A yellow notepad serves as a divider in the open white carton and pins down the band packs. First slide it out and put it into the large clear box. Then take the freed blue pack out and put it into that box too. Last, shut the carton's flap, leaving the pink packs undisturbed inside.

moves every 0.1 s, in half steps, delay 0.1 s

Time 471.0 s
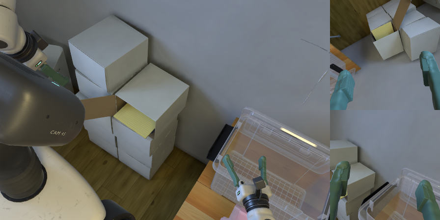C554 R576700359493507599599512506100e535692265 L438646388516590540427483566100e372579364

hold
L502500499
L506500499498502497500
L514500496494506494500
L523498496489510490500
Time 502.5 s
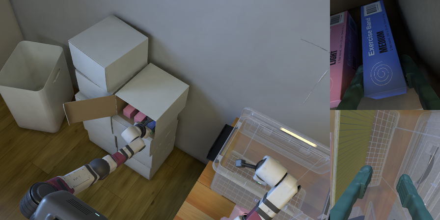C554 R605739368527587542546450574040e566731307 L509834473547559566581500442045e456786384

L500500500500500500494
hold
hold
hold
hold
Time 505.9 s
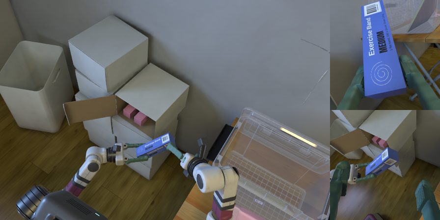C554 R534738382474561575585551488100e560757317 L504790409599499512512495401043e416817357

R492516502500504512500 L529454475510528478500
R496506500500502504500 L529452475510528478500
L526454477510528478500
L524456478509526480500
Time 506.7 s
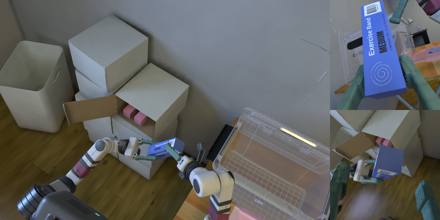C554 R532742383472558576579559485100e559763316 L515771399592471473475510404043e422808374

hold
R499500503500500500460
R497512514500500500460
R490524527500500500460
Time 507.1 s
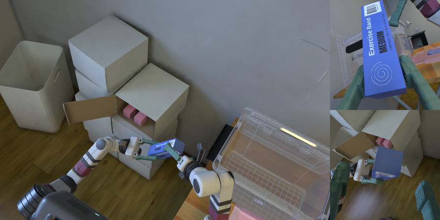C554 R532742383472558576579559485100e559763316 L516771399591470471474512404043e422808375

R486532539
R485536544500500500460
R486532539500500500460
R490522527502500499460
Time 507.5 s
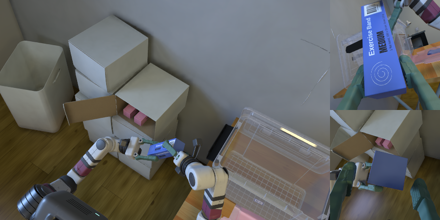C554 R529749391471559576579559485080e553768320 L516771399591470471474511404043e422808375

R496510512
R498502504
R500500500
L500498500499500498500
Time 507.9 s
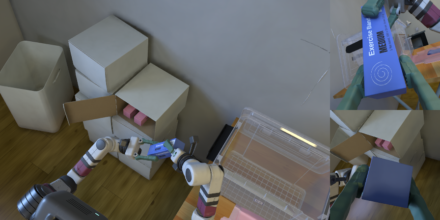C554 R528752395471558576580558485049e550771322 L516771399591470471474511404043e422808375

hold
R502500499500500500493
hold
hold
R500500500500500500504 L500498500499500498517
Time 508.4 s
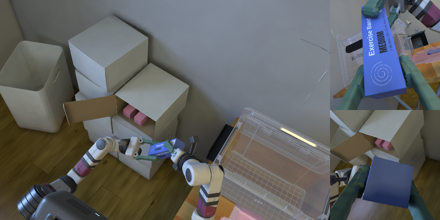C554 R528752395471558576580559485045e550771322 L516771399591470471474511404043e422808375

hold
hold
hold
hold
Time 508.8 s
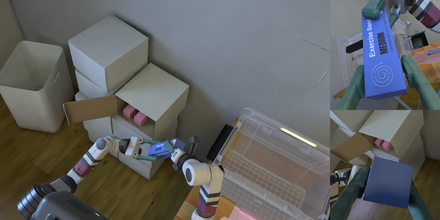C554 R528752395472558576580559485044e550771322 L516770399591470471474511404053e422808375

hold
hold
hold
R499496498 L499496498
R499484498e500484500 L499486498e498484501
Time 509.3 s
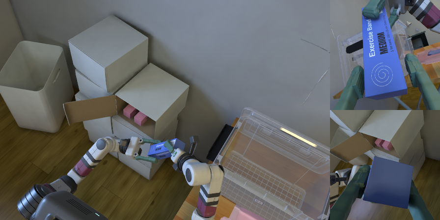C554 R528752395471558576580559485044e550771322 L516770399591470472474511404060e422808375

R500468500e500468500 L498470501e498466501
R500456500e500456500 L500456500e499458503
R499448498e502450503 L499448498e500456504
R501450497e501452502 L499450498e500458504
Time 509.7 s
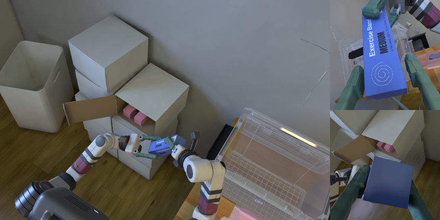C554 R528744395471558576580559485044e550764322 L516763399591470471474511404060e422802375

R500458500e500458500 L500458500e501460502
R500460500e500460500 L500462500e501460502
R500462500e500462500 L500464500e500460500
R500462500e500462500 L500462500e500460500
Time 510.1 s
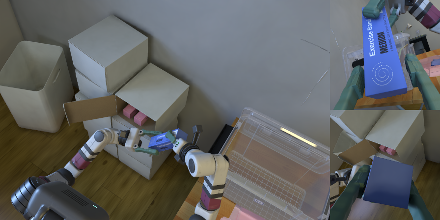C554 R528735395471558576580559485044e550754323 L516753399591470471474511404060e422793376

R499462498e500462500 L499460498e500460500
R499464498e499464498 L499464498e499460498
R500476500e496474498 L500476500e500466496
R500490500
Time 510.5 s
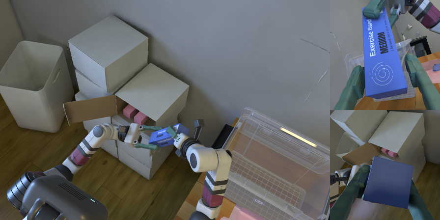C554 R528727395471558576580559485044e550746322 L516745399591470471474511404060e422784375

hold
hold
hold
hold
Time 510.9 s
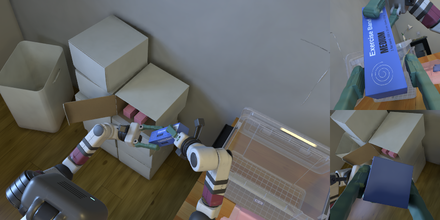C554 R528726395471558576580559485044e550745322 L516745399591470472474511404060e422782375

R515484491498504497500 L478506506
R535468484495506491500 L453514514
R555456483495506487500 L437522526496496505500
R572448485493508485500 L431526537490490511500
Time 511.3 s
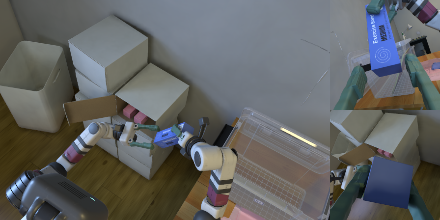C554 R533722393476561575582555482044e553740321 L509747401591470472474510404060e416781376

R582442486493510485500 L439528546486484515500
R586442488495512484500 L449528554483480518500
R588446487495512484500 L455530562479478520500
R590448486493510485500 L456530566480478521500
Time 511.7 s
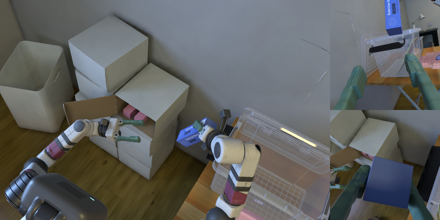C554 R552709390489567574586544473044e560725318 L496753413597480488487496401060e398776378

R595454483493510485500 L455532569480476521500
R596464482494512483500 L453532573479476520500
R601478481493512481500 L450532572481476519500
R602494483493512481500 L448532573482476520500
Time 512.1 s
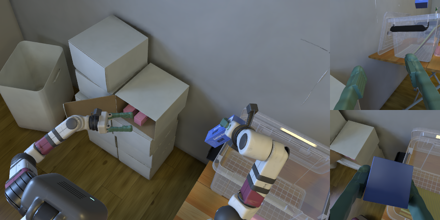C554 R570701386500571571588534466044e563710314 L487760426600494505503482402060e388771379

R598520492491512482500 L448532573479476520500
R590548502490510483500 L446532572479474520500
R573570512489508486500 L443532572481474519500
R553584522490508487500 L442532570481474519500
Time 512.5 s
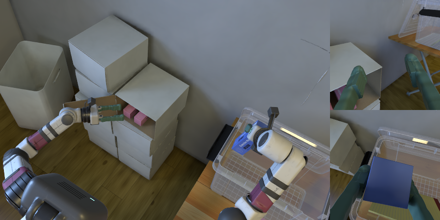C554 R593706384516575564588519456044e564706311 L473767444596513525528468409060e383765381

R536594529490506492500 L441530568479474520500
R524598532491506493500 L440530567482474520500
R516600535493506492500 L439530562482474520500
R512600532493504492500 L440528559481474519500
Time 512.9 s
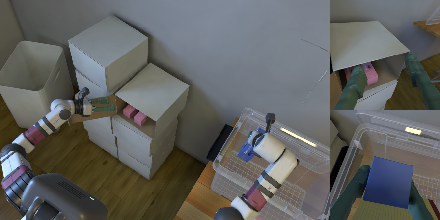C554 R601727391524578558587510451044e563714314 L460774460586532539550461422060e381761383

R510600529492504495500 L439526558481474519500
R509600527492504495500 L440526555481474519500
R508596521494504494500 L440524552483472518500
R505586516494502494500 L441524549484472519500
